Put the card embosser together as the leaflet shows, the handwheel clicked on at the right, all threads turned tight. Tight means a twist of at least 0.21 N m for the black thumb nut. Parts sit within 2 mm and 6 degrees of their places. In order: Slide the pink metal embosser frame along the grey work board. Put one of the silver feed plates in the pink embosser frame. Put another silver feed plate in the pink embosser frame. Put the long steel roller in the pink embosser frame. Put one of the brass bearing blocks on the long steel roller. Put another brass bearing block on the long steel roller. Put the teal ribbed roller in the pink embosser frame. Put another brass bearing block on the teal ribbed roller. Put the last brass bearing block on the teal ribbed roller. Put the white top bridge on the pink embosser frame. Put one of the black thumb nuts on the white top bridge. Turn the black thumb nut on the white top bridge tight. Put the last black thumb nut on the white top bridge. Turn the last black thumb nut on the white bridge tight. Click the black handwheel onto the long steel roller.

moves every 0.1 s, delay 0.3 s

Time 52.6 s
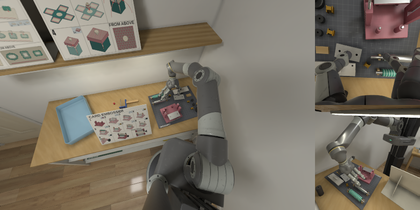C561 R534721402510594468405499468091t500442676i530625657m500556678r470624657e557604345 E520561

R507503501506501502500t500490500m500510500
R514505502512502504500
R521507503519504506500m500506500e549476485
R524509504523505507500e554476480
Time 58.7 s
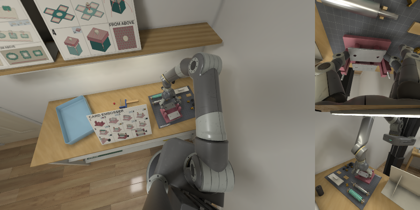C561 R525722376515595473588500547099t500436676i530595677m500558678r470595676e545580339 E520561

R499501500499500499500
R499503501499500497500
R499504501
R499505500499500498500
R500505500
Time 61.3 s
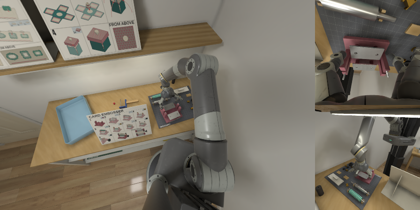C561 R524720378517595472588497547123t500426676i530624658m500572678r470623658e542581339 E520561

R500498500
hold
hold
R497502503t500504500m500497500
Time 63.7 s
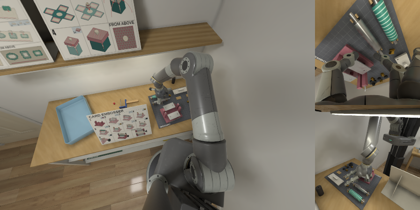C561 R511721390518598503532491594038t500463676i530623658m500525677r470624658e536577337 E520561

R498500502502483504500t500504499i500497502m500494499r500500499e518498500
R498500503502482505500t500501500i500502498m500499500r500502498
R499500503501482505500t500501500m500504500r500504496
R498500502501483505500t500500501m500506501r500505496
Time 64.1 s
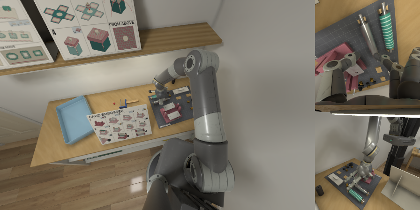C561 R509720391510599511506489599036t500467675i530622659m500526678r470622659e542574337 E520561

R497500503501484505500r500505496
R497503504500487504500
R496507505500490503500r500501499
R494510505500494501500r500501499
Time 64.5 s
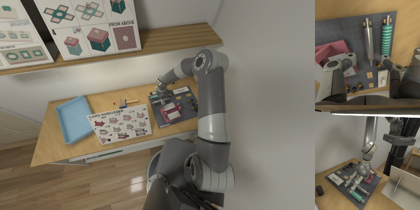C561 R508720392500599514480487597038t500468676i530625657m500529678r470624658e550575337 E520561

R494510505500497501500
R496509502
R499506502
R499503501
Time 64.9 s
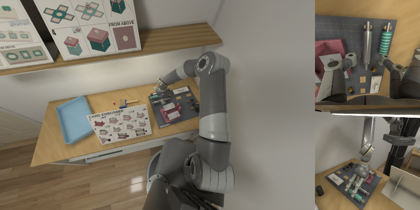C561 R506724394496599513470486594038t500468676i530625657m500529678r470623658e552579338 E520561

hold
R500500500
hold
hold
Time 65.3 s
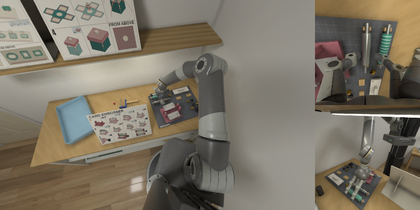C561 R505726395495599513470486594038t500468676i530625657m500529678r470623658e552582340 E520561

hold
R500506499t500502499m500497499r500501499
R501513499t500506498i500496504m500492498r500499501
R501517499500500499500t500503499i500499500m500497499r500501499
R500516500t500507499i500496503m500491498r500499500
R500511499t500505501i500502498m500498502r500502498
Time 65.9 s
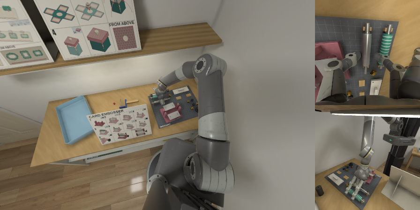C561 R505729395495599513470486594034t500469675i530624657m500527677r470623659e551584341 E520561

R500506499m500503502r500503497
R501503499t500507498i500500501m500487496r500503497
Rt500518492i500493506m500467484r500499501
Rt500526487m500454474r500495504
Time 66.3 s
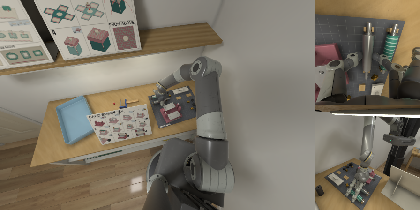C561 R505734395496599513470486594027t500474675i530623658m500524678r470620661e549587342 E520561

Ri500492506m500457476r500493505
Rt500528487i500492506m500456476r500493505
Ri500492506r500492505
R500498500i500492505r500492505
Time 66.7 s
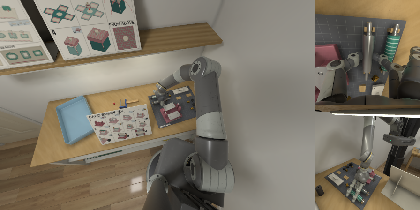C561 R505735395496599513470486594023t500476675i530618663m500522676r470617664e549587342 E520561

R500494500i500492505r500492505
R501488499i500492505r500492505
R504478499i500492505r500494503
R507468498500499499500
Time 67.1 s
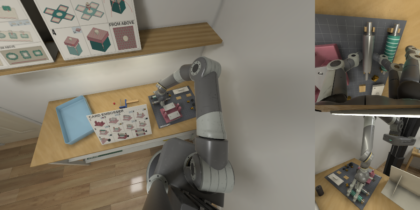C561 R505734395496599513470487594022t500476674i530608670m500522677r470607670e549587342 E520561

R511456497499498498500
R515449496498498498500i500499500r500496502
R519446496497499498500e522467481
R519446494497498498500e522469480
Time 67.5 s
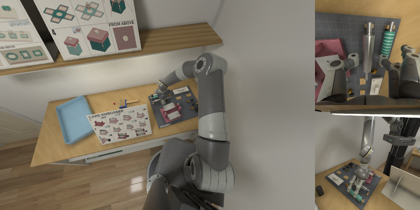C561 R507724394497599513469487594022t500476675i530600675m500522677r470600674e551581339 E520561

R521450491497498497500i500498501m500456476r500498501
R523457486497498497500
R525471478497498497500
R526485470497498497500
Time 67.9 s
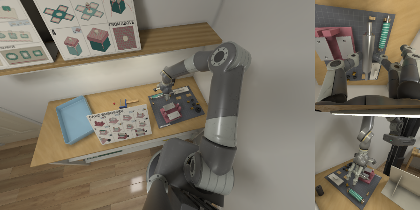C561 R517700391501600509465491593022t500476675i530599675m500522677r470596676e561562328 E520561

R522501462497498497500
R516513459497498498500
R510522462498498498500
R505525470498499498500e495505506
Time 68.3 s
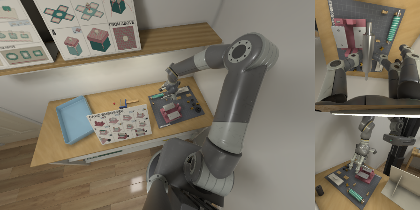C561 R526692381504600507462495593022t500476674i530597676m500522677r470596676e564554321 E520561

R501524480498499498500e495510510
R500521489
R500515496
R500510498
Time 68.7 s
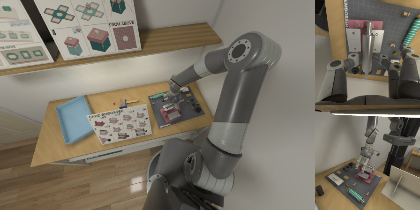C561 R530704365507600503460500592022t500476675i530597676m500522677r470596676e563554321 E520561

R500505500
R500501500
hold
R500498499
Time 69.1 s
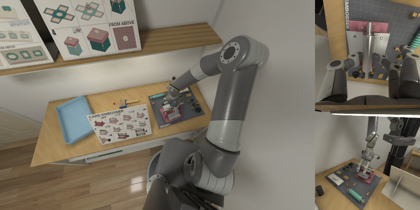C561 R530710364507600503460500591022t500476675i530597676m500522677r470596676e562557324 E520561

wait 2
R500500500
R500501500
R500502499501501499500
R500503499502501498500
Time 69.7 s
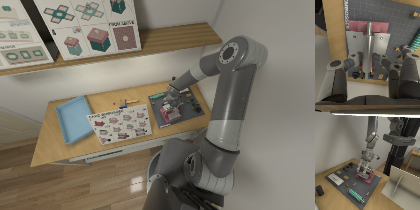C561 R530711364507600503460500591022t500476674i530597676m500522677r470596676e561557325 E520561

R499502499501500497500
R499501499501500497500
R500500500
hold
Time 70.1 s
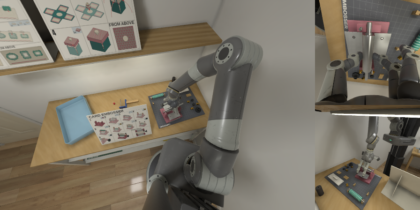C561 R530713364510599504460500592022t500476674i530597676m500522677r470596676e558558326 E520561

hold
R499501499502500496500
R498505499504500492500
R496508498505500487500
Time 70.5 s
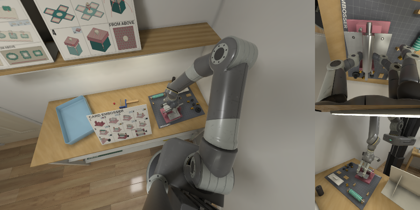C561 R530713364512599505460500592022t500476674i530597676m500522677r470596676e556558326 E520561

R496509498506500484500
R497508498507501485500
R498506497506502488500
R499502497504503493500
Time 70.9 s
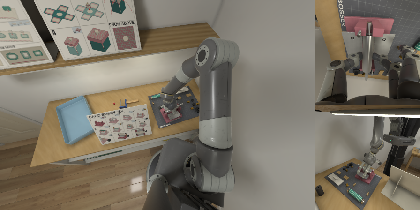C561 R530717363525596511461500592022t500476674i530597676m500522677r470596676e544559328 E520561

R501500497502504497500
R501499498500504499500
R501500498499503500500
R500500499500502501500
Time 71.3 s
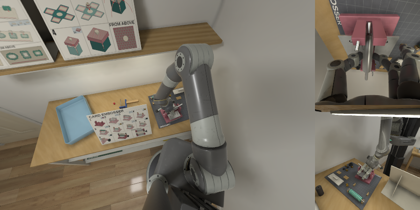C561 R530720363539590516464499593022t500476675i530597676m500522677r470596676e528564329 E520561

R500500499500501502500
hold
hold
R500498500
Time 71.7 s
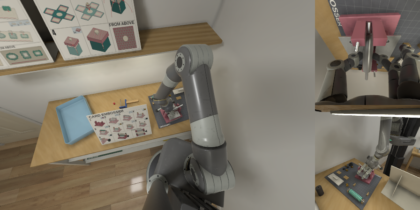C561 R530720362539591514468499595022t500476674i530597676m500522677r470596676e529565330 E520561

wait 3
R500499499t500524490i500499500m500461480r500499500
R500502499t500510497m500482494
Rt500499500i500501500m500500501r500501500
Rt500498500i500501500m500502500r500501500
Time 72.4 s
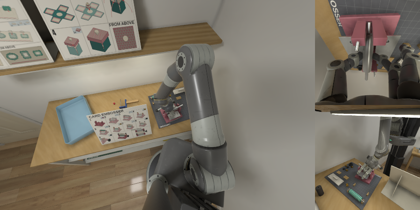C561 R530720362539591514468500595022t500476674i530597676m500522677r470596676e529564330 E520561

Rt500497500m500503500
Rt500497500m500502499
hold
R500499500
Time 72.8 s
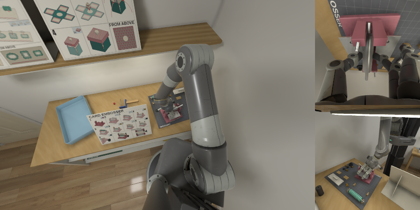C561 R530720362539591514468499595027t500474675i530597676m500525677r470596676e529565330 E520561

R498496500
R496491499t500499500i500508496m500501500r500508496
R494486497t500498501i500515491m500502501r500516491
R494484497i500515491m500503501r500517490
R495486497t500498501i500513491r500514490
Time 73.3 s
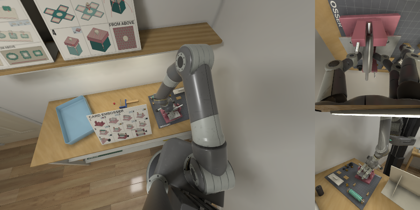C561 R529720362539591514468499595031t500472675i530597676m500526677r470596676e529564330 E520561

R496490498t500498500i500513490r500511492
R497495499i500511491r500511491
R499498500t500499500i500508493
Rr500504496
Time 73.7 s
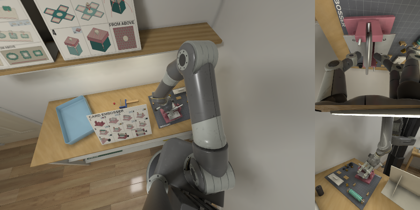C561 R527714361539591514468499595035t500470676i530613667m500528678r470613667e529559326 E520561

Ri500502498r500503497
R501499501t500504500m500497500
R507493503499500504500t500505500m500496500
R514486505497500509500
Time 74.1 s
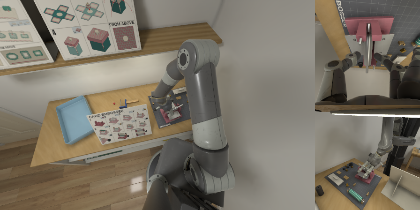C561 R526712361539591514468499595037t500469676i530624658m500529678r470621660e529558326 E520561

R524483507495500513500t500505500m500496500e546481489
R531483510493500516500t500504500m500496500e553482487
R533487512493500517500t500501500m500500501e557490489
R533493514494500517500t500507498i500498502m500490497r500502498e559499492
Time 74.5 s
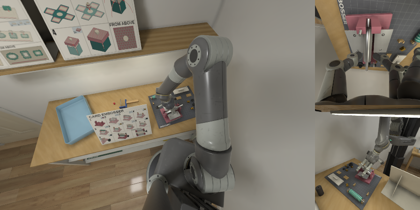C561 R530708362531594511468500595029t500473676i530624657m500525678r470621660e536555324 E520561

R533498512495500515500t500501500i500501500m500498500r500503497e559507495
R529502510496500513500t500511496i500496504m500484494r500501499
R522505508497500510500t500501500i500500499m500498500r500504496
R512505505498500506500t500498501m500504502r500505496
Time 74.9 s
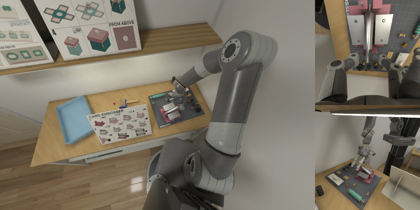C561 R544704367508600502467501594019t500477675i530624658m500520677r470621661e559550320 E520561

R504503502499500503500i500504497
Ri500503497r500503497
R500501500i500505496r500504496
Ri500502498
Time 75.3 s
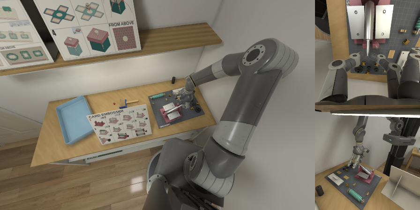C561 R551706370495600498466501594017t500479675i530621661m500519678r470621660e578557319 E520561

Rr500503497
Rr500503497
hold
R500501500r500503497
R500504500
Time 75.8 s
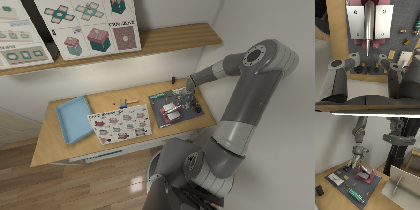C561 R551706370495600498467500594020t500477676i530625657m500521678r470620661e578557319 E520561

R500507499t500504500m500495500r500505495
R500508499
R500506500t500504500m500495500
Rt500504500m500495500
Rt500504500m500495500
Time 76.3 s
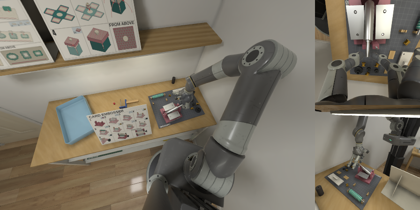C561 R551708370495600498467500594019t500478676i530625657m500520678r470619662e578558320 E520561

R500500499t500504501m500494500
Rt500501500m500497499
Rt500505498i500496503m500489495r500504497
Rt500510495i500493506m500482491r500499500
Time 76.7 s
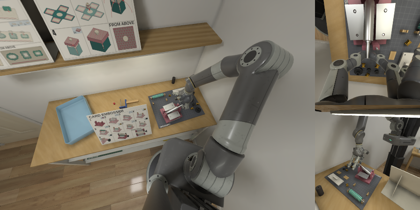C561 R551709370495600498467500594009t500482676i530625657m500515679r470619662e578559321 E520561

Rt500512494i500493506m500479490r500495504
Rt500513494i500492506m500479490r500492506
R500500501i500492506r500492506
R499500502500499500500i500492506r500492505
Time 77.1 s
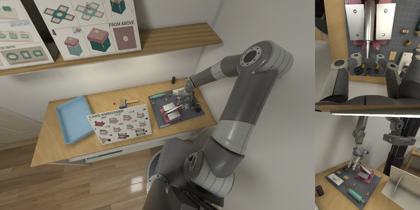C561 R551710370495600498467500594007t500483676i530621660m500513678r470620661e578559321 E520561

R499500503500497500500i500492505r500492505
R498500504500496500500i500492505r500492505
R498500505500496500500i500492505r500492505
R498501504500497500500i500492505
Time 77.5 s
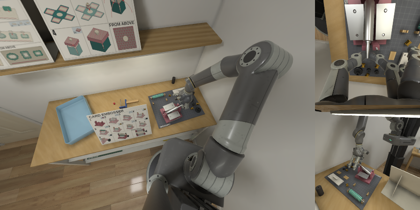C561 R551710370495600498466500594006t500484675i530612667m500513678r470611668e578559321 E520561

R499502503500498500500i500492504
R500503501
R502505501
R502506501i500497501r500499500
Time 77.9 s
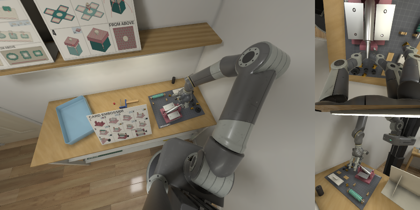C561 R550710372495600498461500592006t500484675i530603673m500513678r470601674e578561322 E520561

R502507500
R502509500
R502511500r500497501
R503512501
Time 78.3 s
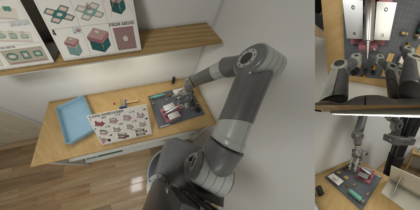C561 R551713373495600497460500592006t500484675i530596676m500513678r470600675e578563323 E520561

R502512500
R502512500r500498501
R502512500
R501512500
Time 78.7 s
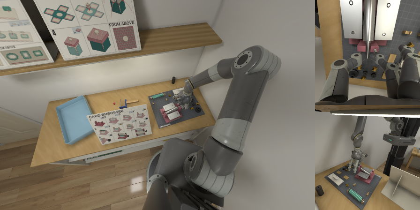C561 R552718373495600497460501592006t500484675i530595676m500513678r470597675e579566325 E520561

R501511500
R500510500
R500508500
R500506500
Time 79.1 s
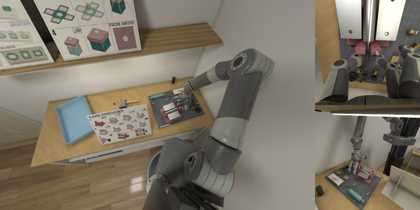C561 R552724374495600497460501592005t500484675i530595676m500513678r470595676e578571329 E520561

R500505499
R500503499
R500503499
hold
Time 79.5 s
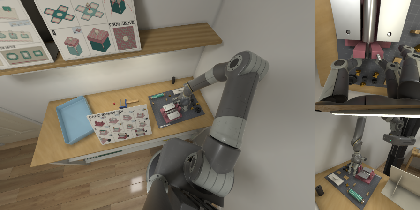C561 R553728374495600497460500592005t500484675i530595676m500513678r470595676e578574330 E520561

hold
R500500500
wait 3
R500500500
hold
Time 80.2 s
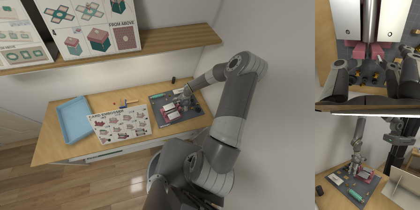C561 R553728374495600498460500592005t500485675i530595676m500513678r470595676e578574330 E520561

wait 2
R500502500t500509497m500483493
R500503499t500504499m500493498
Rt500499500m500501500
Rt500498500m500502500
Rt500497500m500503500
Rt500496500m500503500
Rt500491500i500513493m500508499r500513493
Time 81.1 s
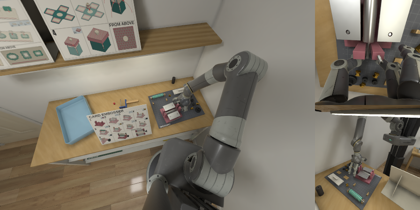C561 R553728374495600498460500592009t500483675i530595676m500515678r470595676e578574330 E520561

R500498500t500493501i500517491m500507500r500517491
R501493501i500517490m500505500r500517490
R503487501i500516489r500516489
R504481501i500514490r500512490
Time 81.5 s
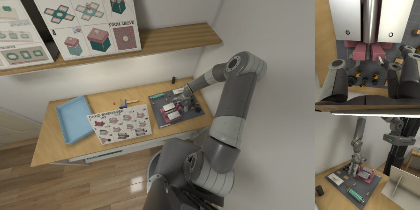C561 R553729374495600498460500592019t500478675i530601673m500520678r470601673e578574331 E520561

R504476502r500510492
R504478502i500506495r500506495
R503484501
R501492501500500500500
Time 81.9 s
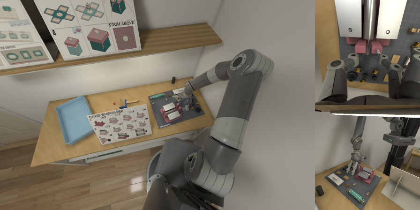C561 R554722374495600498460500592025t500475676i530621660m500523678r470620661e579570328 E520561

hold
R500500500
hold
R501501500500501500500t500497500m500502500
